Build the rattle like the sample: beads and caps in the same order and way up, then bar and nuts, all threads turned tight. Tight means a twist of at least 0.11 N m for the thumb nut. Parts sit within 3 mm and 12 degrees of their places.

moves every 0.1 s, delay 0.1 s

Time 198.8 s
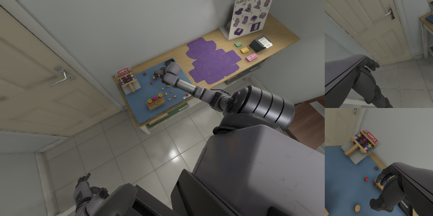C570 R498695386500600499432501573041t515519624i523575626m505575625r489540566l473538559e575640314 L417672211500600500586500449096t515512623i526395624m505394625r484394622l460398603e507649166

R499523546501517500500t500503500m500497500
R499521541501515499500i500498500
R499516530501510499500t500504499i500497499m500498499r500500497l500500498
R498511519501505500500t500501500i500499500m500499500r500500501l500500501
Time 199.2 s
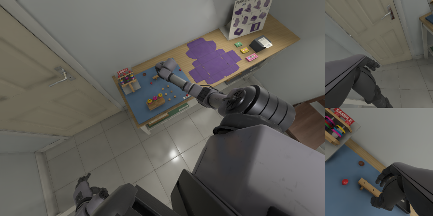C570 R497704403500600499449501586035t515522624i523571625m505572625r489540565l473538559e559639320 L417672211500600500586500449096t515512623i526395624m505394625r484394622l460398603e507649166

R500507511501502500500i500501500r500500501l500500501
R500504506m500500501
R500502503
hold
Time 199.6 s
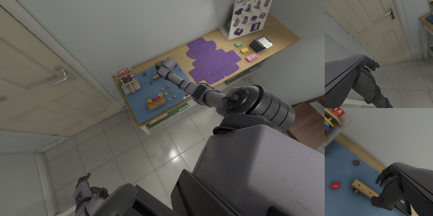C570 R497706406500600499450500587035t515522624i523572625m505572625r489540566l473538560e556638321 L417672211500600500586500449096t515512623i526395624m505394625r484394622l460398603e507649166

hold
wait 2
R498507499
R497514498
R497517497
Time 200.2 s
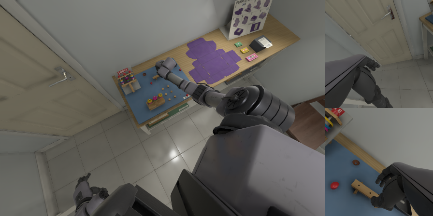C570 R497707406500600500450500587035t515522624i523572625m505572626r489540566l473538560e555638321 L417672211500600500586500449096t515512623i526395624m505394625r484394622l460398603e507649166

R498516498
R499514500
R499511500
R500507500
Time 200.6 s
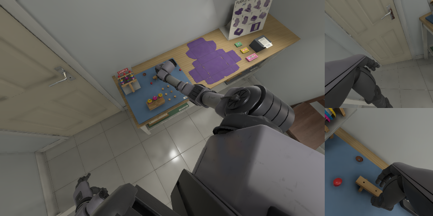C570 R496715406500600500450500587035t515522624i523572625m505572626r489540566l473538560e549638321 L417672211500600500586500449096t515512623i526395624m505394625r484394622l460398603e507649166

R501504500
R500502500
hold
hold
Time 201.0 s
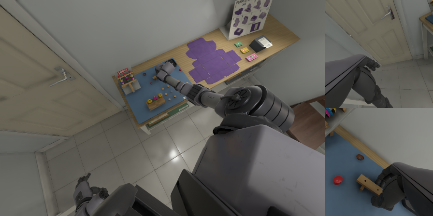C570 R496716406500600500450500587035t515522624i523572625m505572626r489540566l473538560e549638321 L417672211500600500586500449096t515512623i526395624m505394625r484394622l460398603e507649166

hold
Rt500502500i500498500m500497500
Rt500505500i500495500m500494500
Rt500508500i499492500
Rt500510500i499493500m500494500
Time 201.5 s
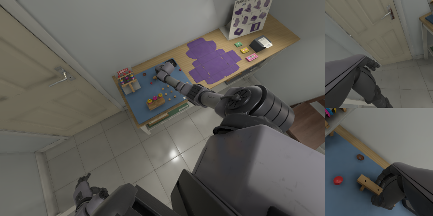C570 R496716406500600500450500587026t515526624i522568625m505567626r489540566l473538560e548638321 L417672211500600500586500449096t515512623i526395624m505394625r484394622l460398603e507649166

Rt500504500i500495500m500494500
Ri500495500
Rt501512496i499493498m500494497r500500498l500500499
Rt503527490i499488496m500489494r500500497l500500497
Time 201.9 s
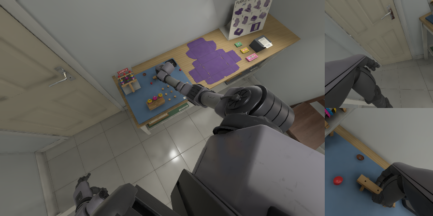C570 R496716406500600500450500587019t515528625i522563626m505563626r489540566l473538560e549638321 L417672211500600500586500449096t515512623i526395624m505394625r484394622l460398603e507649166

Rt503531487i499487495m500488493
R500497500t503527489m500488494r500500497
R500494500t503527489i499486495m500487494r500500497l500500498
R500491500t504526490l500500498
